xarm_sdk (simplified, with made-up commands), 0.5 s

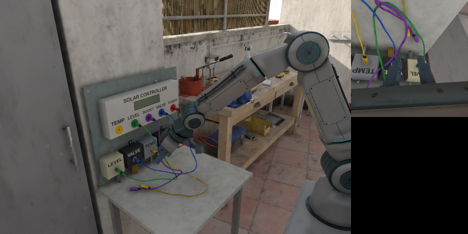R 604 218 165, 55 13 -82, -24 97 -1, 28. Base. Camera 97 787 637, 56 -74 -38, -80 -59 -3
arm.set_servo_cartesian([604.1, 218.3, 164.9, -179.0, 34.5, -165.4])
arm.set_gripper_position(218)
base.move(0.0, 0.0, 0.0)

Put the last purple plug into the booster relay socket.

arm.set_servo_cartesian([631.7, 241.9, 111.0, -179.0, 34.7, -161.1])
base.move(0.1, 0.0, 0.0)
